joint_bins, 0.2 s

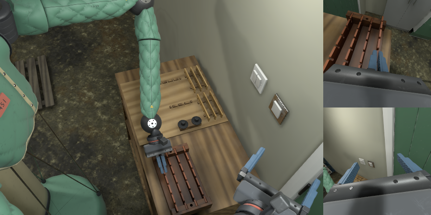R joints 44 32 -3 104 -100 66 -25, 879 -307 691, 65 75 -12, 76 -65 7, 110. L joints 80 32 -129 109 -20 -13 -87, 632 -37 85, 24 -75 -62, -96 -30 0, 5. Torso joints 891. Camera 611 -566 1285, 1 58 -81, 100 -2 0

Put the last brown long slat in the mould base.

128 128 128 128 128 128 128 255 119 131 135 124 121 131 127 1 128
